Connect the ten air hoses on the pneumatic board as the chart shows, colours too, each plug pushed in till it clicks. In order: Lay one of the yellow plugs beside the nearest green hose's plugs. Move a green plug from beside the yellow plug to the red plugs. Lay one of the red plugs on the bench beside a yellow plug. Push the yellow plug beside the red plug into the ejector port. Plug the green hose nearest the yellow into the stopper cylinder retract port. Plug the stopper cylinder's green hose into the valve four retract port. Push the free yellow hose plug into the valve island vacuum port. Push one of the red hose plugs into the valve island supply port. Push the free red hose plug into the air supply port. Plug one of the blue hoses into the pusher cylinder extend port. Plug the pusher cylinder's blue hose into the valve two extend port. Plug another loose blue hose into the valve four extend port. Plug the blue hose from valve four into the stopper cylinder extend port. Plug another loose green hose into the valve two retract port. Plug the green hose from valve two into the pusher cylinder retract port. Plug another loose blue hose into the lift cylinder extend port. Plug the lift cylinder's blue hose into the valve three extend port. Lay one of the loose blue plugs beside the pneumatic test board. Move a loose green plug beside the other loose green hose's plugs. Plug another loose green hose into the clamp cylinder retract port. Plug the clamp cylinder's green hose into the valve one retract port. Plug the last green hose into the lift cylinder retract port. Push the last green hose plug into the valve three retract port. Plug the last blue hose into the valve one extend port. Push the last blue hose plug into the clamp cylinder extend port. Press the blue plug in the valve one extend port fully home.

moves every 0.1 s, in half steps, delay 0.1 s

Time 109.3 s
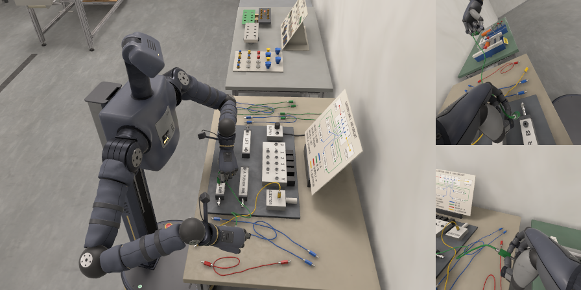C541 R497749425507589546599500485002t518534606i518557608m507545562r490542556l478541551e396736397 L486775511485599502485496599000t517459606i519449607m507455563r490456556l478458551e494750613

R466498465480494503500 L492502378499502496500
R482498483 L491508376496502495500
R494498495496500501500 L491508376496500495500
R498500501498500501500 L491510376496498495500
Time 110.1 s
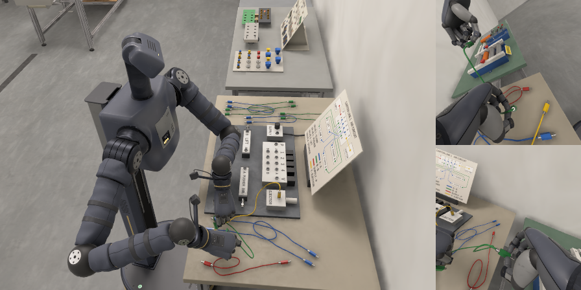C541 R491749417504594534599500489002t518534606i518557608m507545562r490542556l478541551e390731396 L483779463490600500486498599000t517459606i519449607m507455563r490456556l478458551e497757562

L500546487
L500528500
L501512502
hold
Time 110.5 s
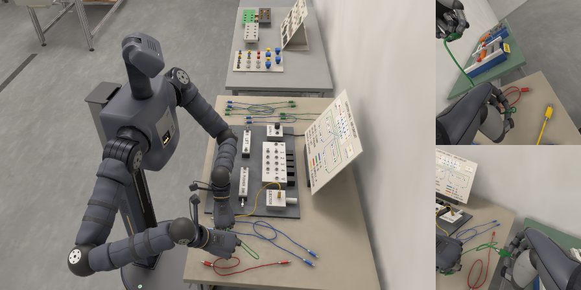C541 R491749418504594534599500489002t518534606i518557608m507545562r490542556l478541551e390731396 L483788457491600499486500599000t517459606i519449607m507455563r490456556l478458551e494759559

hold
hold
hold
hold
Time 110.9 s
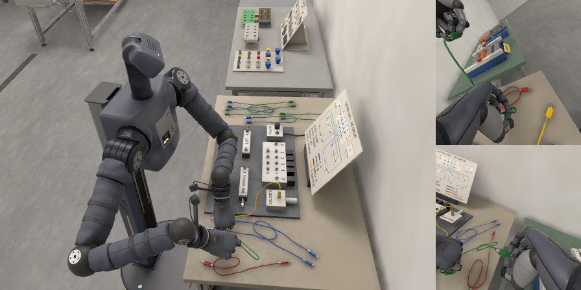C541 R491749417504594534599500489002t518534606i518557608m507545562r490542556l478541551e390731396 L483789457492600499486500599000t517459606i519449607m507455563r490456556l478458551e493759559

hold
hold
R501500502
hold
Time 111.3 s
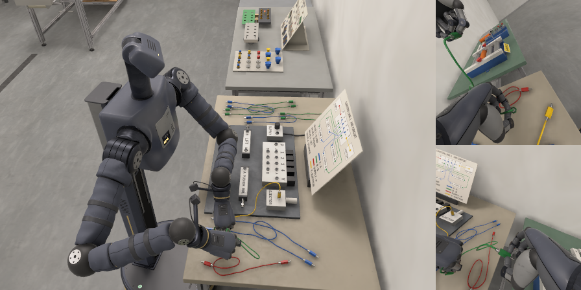C541 R491749417504594534599500489002t518534606i518557608m507545562r490542556l478541551e390731396 L483789457492600499486500599000t517459606i519449607m507455563r490456556l478458551e493759559

hold
hold
L494520505
L487540510
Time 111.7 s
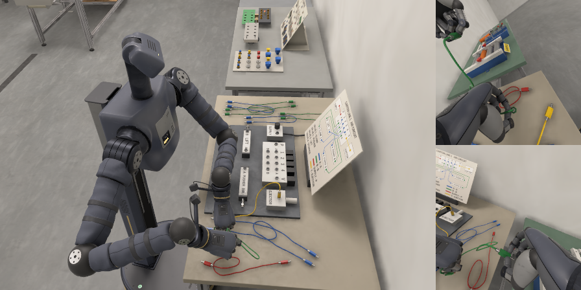C541 R491749418504594534599500489002t518534606i518557608m507545562r490542556l478541551e390731396 L483789457492600499486500599000t517459606i519449607m507455563r490456556l478458551e493759559

L487548512
L492542509
L496532505
L504522502
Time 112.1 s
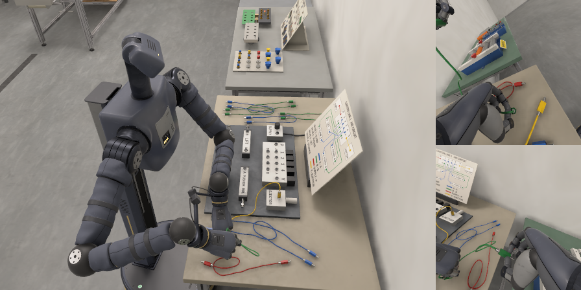C541 R491749418504594534599500489002t518534606i518557608m507545562r490542556l478541551e390731396 L481798459492600499486500599000t517459606i519449607m507455563r490456556l478458551e490763563

L515514496
L524508495
L530502493
L530500493
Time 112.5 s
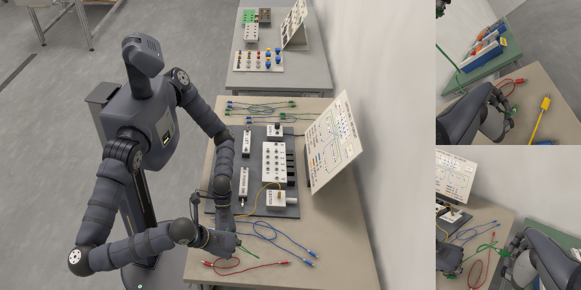C541 R491749418504594534599500489002t518534606i518557608m507545562r490542556l478541551e390731396 L484801459492600499486500599000t517459606i519449607m507455563r490456556l478458551e490763563

L531502494
L531506494
L532512496
L532516496
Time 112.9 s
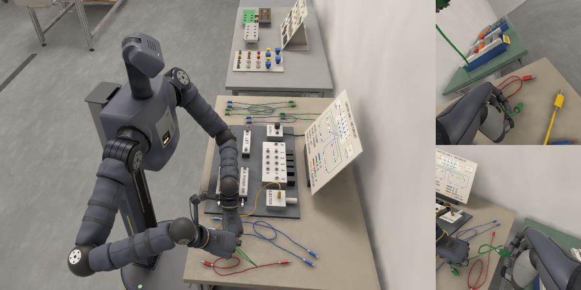C541 R491749418504594534599500489002t518534606i518557608m507545562r490542556l478541551e390731396 L490802457492600499486500599000t517459606i519449607m507455563r490456556l478458551e492761562

L532520499
L526518498t501495498i501505498
L519514498t501497499i501503499m500500501r500501500
L512508499m500500502r500501501l501501501
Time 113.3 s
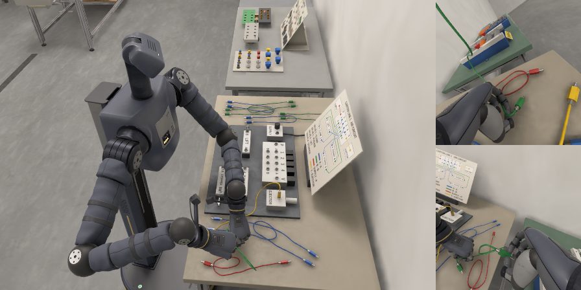C541 R491749418504594534599500489002t518534606i518557608m507545562r490542556l478541551e390731396 L497806457492600499486500599000t517459606i519449607m507455563r490456556l478458551e493760561

L506504501i500503498r500501502l501501502
Lt501496498m500500502
hold
hold
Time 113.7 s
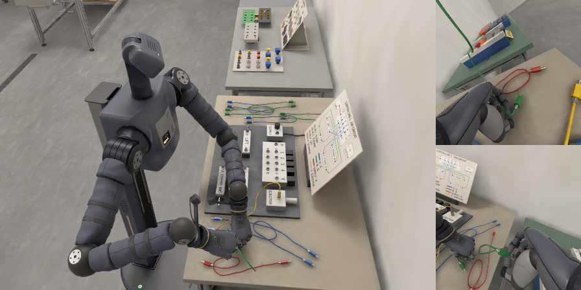C541 R491749418504594534599500489002t518534606i518557608m507545562r490542556l478541551e390731396 L498807456492600499486500599000t517460607i519449608m507455565r490458558l479459553e493759561

Lr500500501
hold
L500502500t501499499i500501499m500501501l500500501
Lt500508502i499490500m500500502r500500502l501501503
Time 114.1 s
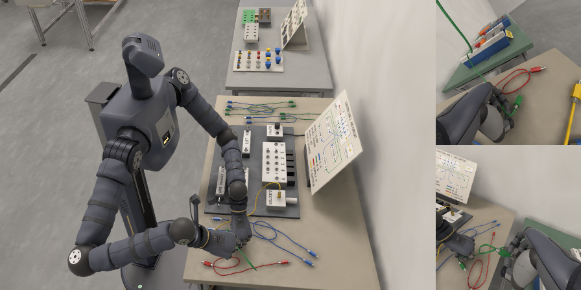C541 R491749418504594534599500489002t518534606i518557608m507545562r490542556l478541551e390731396 L498807456492600499486500599000t517460607i519449608m507455566r490458559l479459553e493760561

Lt500505500i499492500m499501507r500502506l500501503
L498496501t500513500i498484500m499500505
L498490501t499517500i497481500m500499504r500501504l500500502
L501486502t498519506i497473510m500500502r500500502
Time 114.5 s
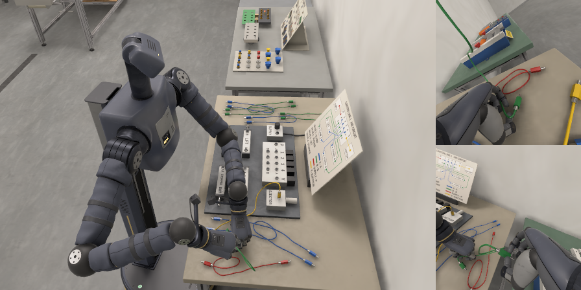C541 R491749418504594534599500489002t518534606i518557608m507545562r490542556l478541551e390731396 L498807457492600499486500599009t517470607i518435608m506456571r490460564l478460556e493760561

L501484502t497520513i498482513m500500503l500500502
L500480500t499513511i500492509l500500502
L500474500t499507506i500498504m500500501e513488500
L500468500t499502501i500499501
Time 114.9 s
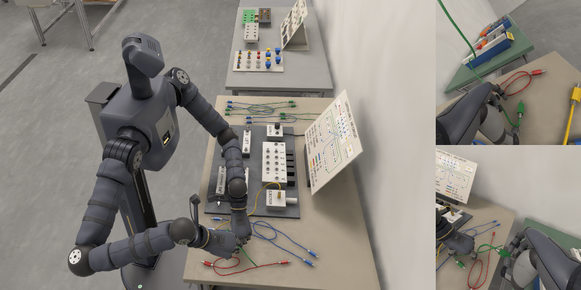C541 R491749418504594534599500489002t518534606i518557608m507545562r490542556l478541551e390731396 L498803457492600499486500599042t515492619i515414620m506456574r490460566l478460558e494759561

L501462502l500501501
L500454500t501501500
L500448500
L500444500
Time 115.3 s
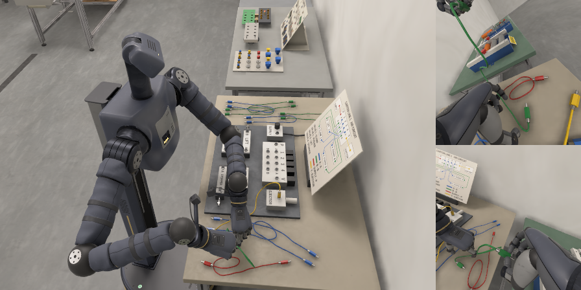C541 R491749418504594534599500489002t518534606i518557608m507545562r490542556l478541551e390731396 L498796457492600499486500599044t514493620i515413621m506456574r490460566l478461560e497756561

L500440500
L500436500
L500442500
L500456500
